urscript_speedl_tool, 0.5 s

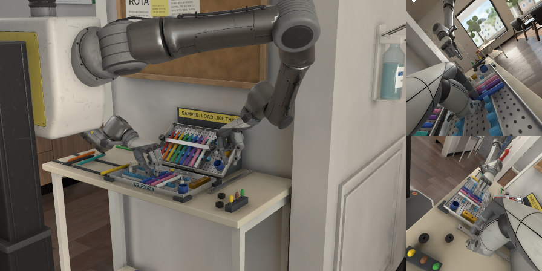R 74 429 1345, 0 100 0, -80 0 60, 6, tips 16 33 134, 18 62 135, 7 48 68, -11 46 60. L -172 519 1487, 36 90 -25, -74 44 52, 0, tips 17 -40 134, 18 -62 136, 7 -49 68, -11 -46 60. Camera 545, 0 25 97, 100 1 0

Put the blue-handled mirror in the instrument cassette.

speedl(in_tool([0.000, 0.000, 0.000, 0.00, 0.00, 0.00]), a=5) # right
rq_move(242) # right
set_thumb([0.000, 0.000, 0.000]) # right
set_index([0.000, 0.000, 0.000]) # right
set_middle([0.000, 0.000, 0.000]) # right
set_ring([0.000, 0.000, 0.000]) # right
speedl(in_tool([0.000, 0.000, 0.000, 0.00, 0.00, 0.00]), a=5) # left
rq_move(248) # left
set_thumb([-0.001, 0.013, 0.003]) # left
set_index([-0.001, -0.009, 0.003]) # left
set_middle([0.000, 0.000, 0.000]) # left
set_ring([0.000, 0.000, 0.000]) # left
